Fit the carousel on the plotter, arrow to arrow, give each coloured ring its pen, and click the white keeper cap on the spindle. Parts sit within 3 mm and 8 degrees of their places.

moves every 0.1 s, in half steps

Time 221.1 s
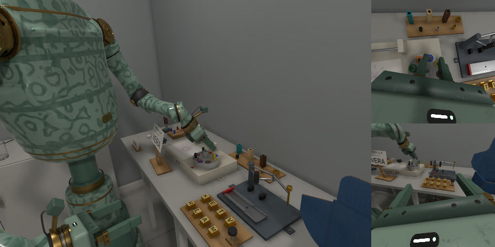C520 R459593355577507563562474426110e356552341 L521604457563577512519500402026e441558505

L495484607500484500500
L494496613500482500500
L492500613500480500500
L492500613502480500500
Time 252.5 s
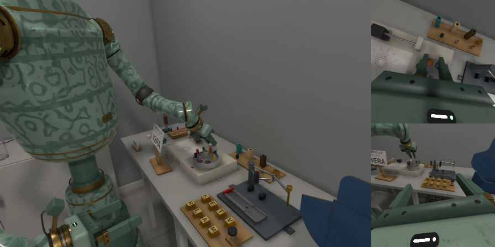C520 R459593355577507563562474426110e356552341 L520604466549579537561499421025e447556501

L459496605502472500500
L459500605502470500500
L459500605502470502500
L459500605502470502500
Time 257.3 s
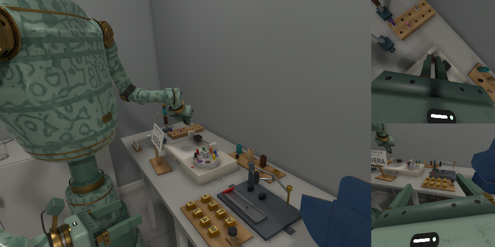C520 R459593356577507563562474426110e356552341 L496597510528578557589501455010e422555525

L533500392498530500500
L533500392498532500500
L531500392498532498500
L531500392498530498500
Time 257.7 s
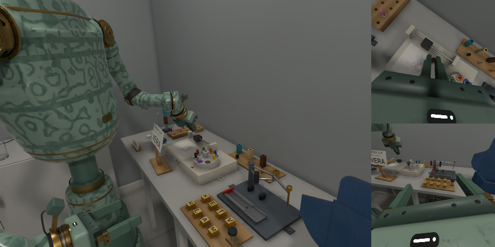C520 R459593355577507563562474426110e356552341 L503597487540578548577500436010e430558515

L531500392500530500500
L532500390500530500500
L530500390498530500500
L530502390498530500500e549488452
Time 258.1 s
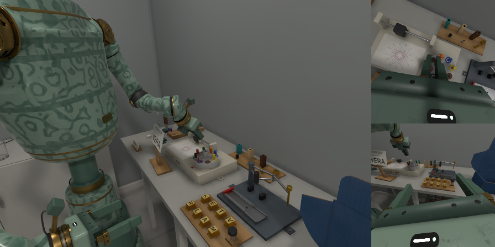C520 R459593355577507563562474426110e356552341 L510597463549578539561501421010e440559503

L529510394498530500500
L528518402498528500500
L519532434
L508542467498506500500
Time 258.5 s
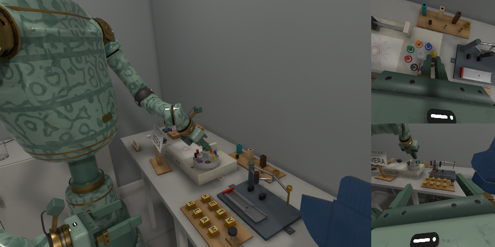C520 R459593355577507563562474426110e356552341 L515602446555578531548501412010e449556493

L501536490
L498522500
hold
hold
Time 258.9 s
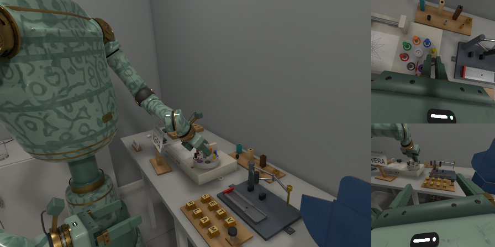C520 R459593355577507563562474426110e356552341 L515606445555578530548500412010e449556491

L500500500
hold
L500502500
L498508500
L498516500
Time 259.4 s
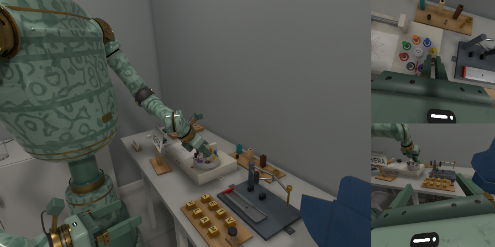C520 R459593355577507563562474426110e356552341 L515608445555578530548500412010e449556491

L498522500
L498524500
L498520500
L500514500
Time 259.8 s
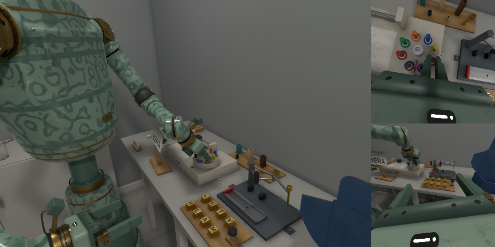C520 R459593355577507563562474426110e356552341 L515613445555578530548500412010e449556491

L500508500
hold
hold
hold
L500498500500500500516
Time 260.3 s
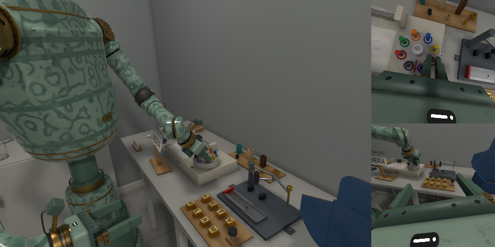C520 R459593355577507563562474426110e356552341 L515613445555578530548500412010e449555490

hold
hold
hold
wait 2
L498486500
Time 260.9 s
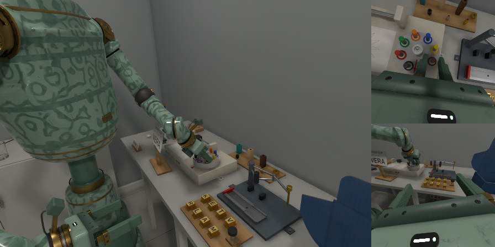C520 R459593355577507563562474426110e356552341 L515613445555578530548500412026e449555490

L498464502
L496454521500494500500
L489456551500482500500
L480470579500472500500
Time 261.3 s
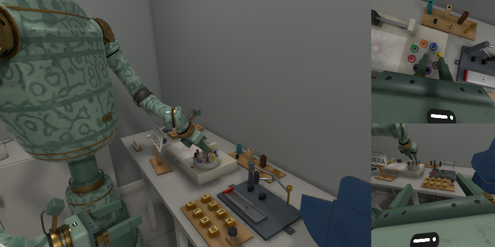C520 R459593355577507563562474426110e356552341 L513604452552578534555500416026e447557494

L478486593500466500500
L476496597502462500500
L474500595502460500500
L474500593502460500500e467508526
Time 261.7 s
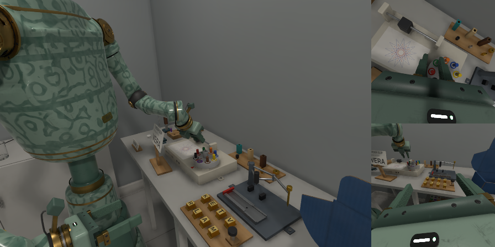C520 R459593355577507563562474426110e356552341 L508603472541578546575499434026e439559501

L472500594502460500500e469506526
L470500596500460500500
L468502594500460500500
L468500592502460500500
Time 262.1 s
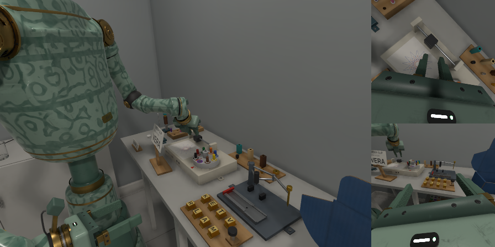C520 R459593356577507563562474426110e356552341 L502603492526579556591499459026e432560507

L467498590502460502500
L465498590500462502500
L465500588500462500500
L463500588502462500500
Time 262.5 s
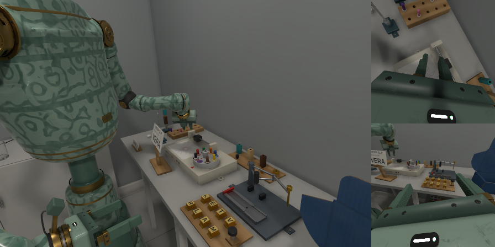C520 R459593355577507563562474426110e356552341 L494603511509579561599499486026e425561510

L463500586500460500500
L463498586500460500500
L461498585500462500500
L459498585502462502500
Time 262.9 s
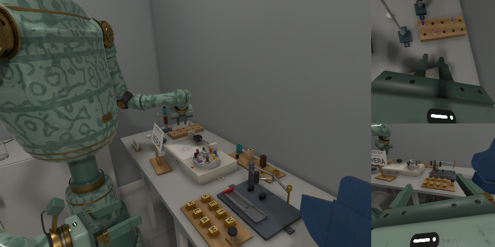C520 R459593355577507563562474426110e356552341 L486603530491579560599499515026e420561512

L459500583502462502500e492496515
L458500581500462500500
L457498583500462500500
L456500581500462500500
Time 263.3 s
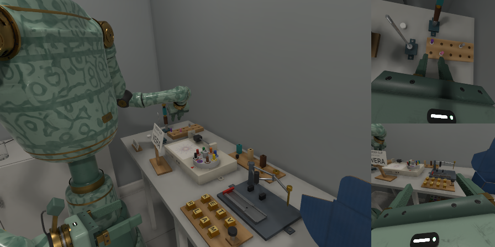C520 R459593356577507563562474426110e356552341 L477603548474579555591500542026e418560515

L456506579500462500500
L458522573500466500500
L463546566502474500500
L475570549502484500500
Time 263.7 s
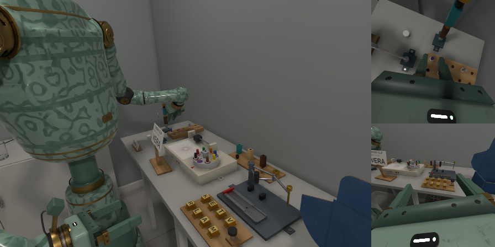C520 R459593355577507563562474426110e356552341 L468611563462579548579500562026e418558520

L487586526
L497580506
L500562500
L500538498
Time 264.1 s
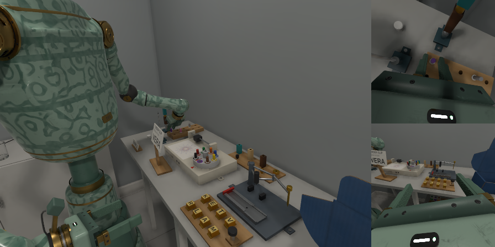C520 R459593355577507563562474426110e356552341 L467626565461579548578500563026e422555524

hold
hold
L500500500
hold
hold
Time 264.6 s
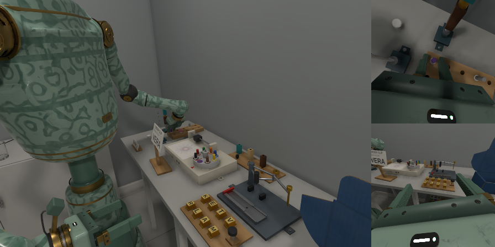C520 R459593355577507563562474426110e356552341 L467627565462579548578500562026e423555524

L502498500500500500474
hold
L502500500
L500498500
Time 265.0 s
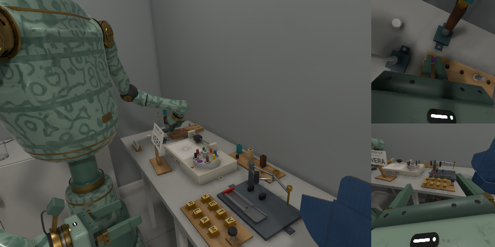C520 R459593355577507563562474426110e356552341 L468627565462579548578500562010e423555524

L500478500
L502454500
L502428496
L505408489
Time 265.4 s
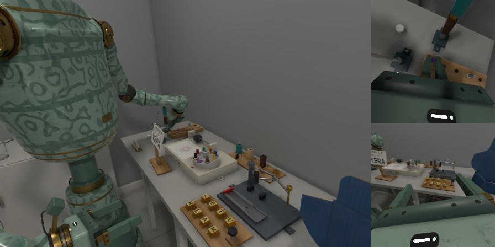C520 R459593356577507563562474426110e356552341 L468618564462579548578500562010e420556524

L511404471500502502500
L521414451500506502500
L533436430500516502500
L541458415502528502500e509516451
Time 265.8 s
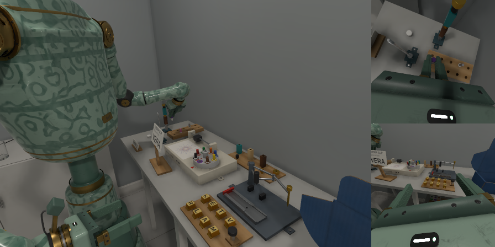C520 R459593355577507563562474426110e356552341 L472601555465580550582500558010e420560514

L546478406502534502500
L546492405500536500500
L544498403498536500500
L543500399498536500500
